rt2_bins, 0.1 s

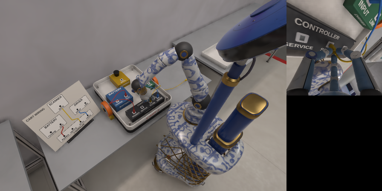R 362 151 906, 2 -46 -89, -1 -89 46, 12, tips 0 -14 146, 12 7 147, -12 7 147. Base. Camera -183 661 1824, 50 -41 -76, -63 -78 1

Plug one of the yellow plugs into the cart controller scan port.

0 128 128 128 128 128 128 247 128 129 128 127 127 128 128 128 128 128 128 128
